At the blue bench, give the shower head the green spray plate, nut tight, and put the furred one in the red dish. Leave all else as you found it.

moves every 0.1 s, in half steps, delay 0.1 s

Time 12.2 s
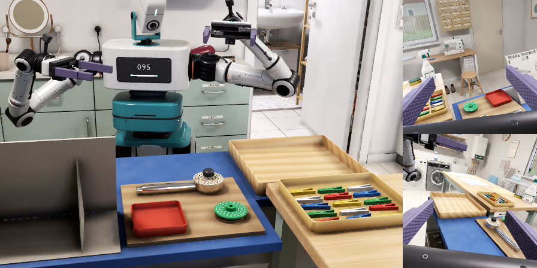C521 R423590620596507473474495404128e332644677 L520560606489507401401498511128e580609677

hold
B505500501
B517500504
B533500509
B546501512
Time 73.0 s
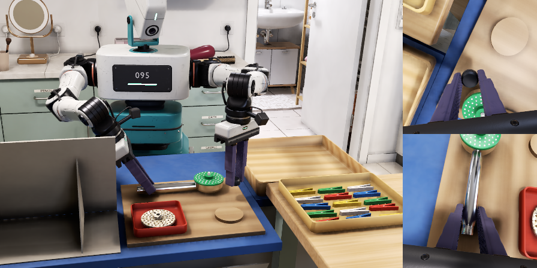C521 R468651542552585511520500402025e396610599 L524642539500600500433500426029e542591610

L476476517501464498500
L465490525501464498500
L458498530500466500500
L455500531501466503500
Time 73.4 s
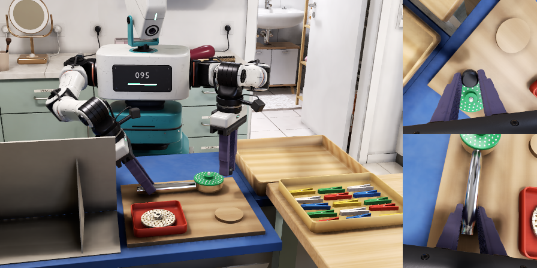C521 R468651542552585511520500402025e396610599 L518637543501600500456500410029e543588611

L456500529501464503500
L459504526502466501500
L466508523502470501500
L480512512502476501500
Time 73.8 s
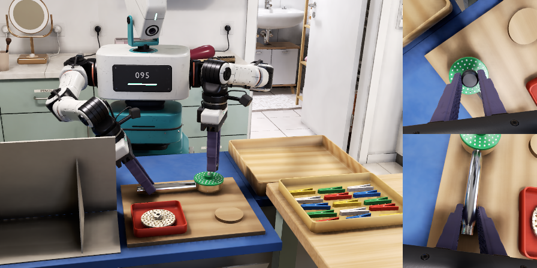C521 R468651542552585511520500402025e396610599 L509638549500600500480500402029e546589612

L494514503500484500500
L500510500500492500500
hold
hold
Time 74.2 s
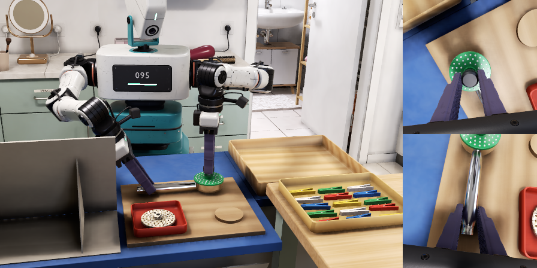C521 R468651542552585511520500402025e396610599 L507640550500600500490500400029e546590612

hold
L500506500
L500514500
hold
hold
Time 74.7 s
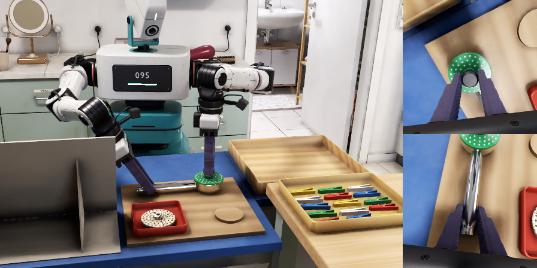C521 R468651542552585511520500402025e396610599 L507641550500600500490500400029e546590612

hold
hold
L500502500500534500500
L501502498500572500500
L501502498500594500500
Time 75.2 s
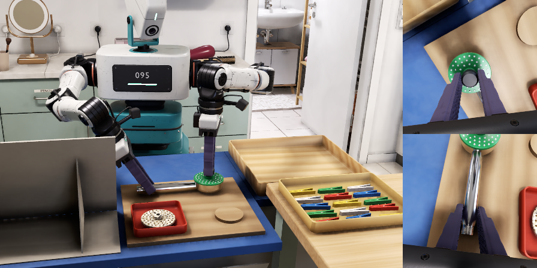C521 R468651542552585511520500402025e397610599 L507641550500600500480500402029e547591612

L500502500500604500500
L500502500500608500500
L500502500500610500500e500498500
L500502500500610500500
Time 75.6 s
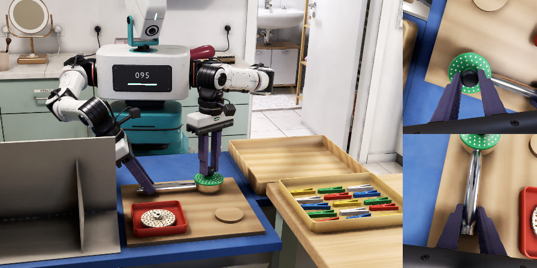C521 R468651542552585511520500402025e397610599 L507641550500600500418500443029e546591612

L500502500502610501500
L500502500502610501500
L500502500501610503500
L500502500501610503500
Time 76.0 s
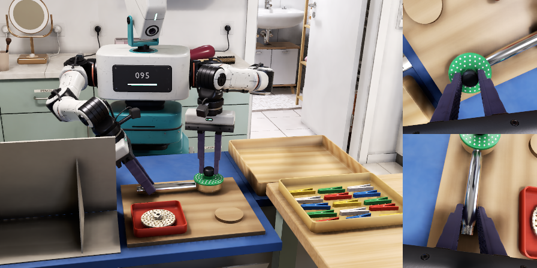C521 R468651542552585511520500402025e397610599 L507641550501600500403501523029e546591612

L500502500501610503500
L500502500501610503500
L500502500502610501500
L500502500502610501500
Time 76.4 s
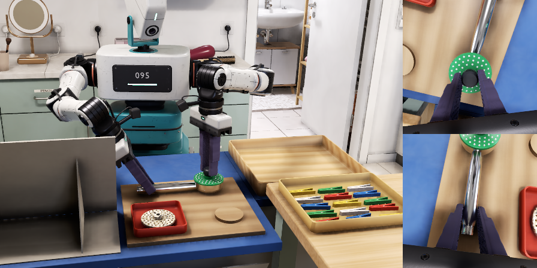C521 R468651542552585511520500402025e397609599 L507641550500600500451501587029e546592612

L500502500502608501500
L500502500502608501500
L500502500502610501500
L500502500500610500500
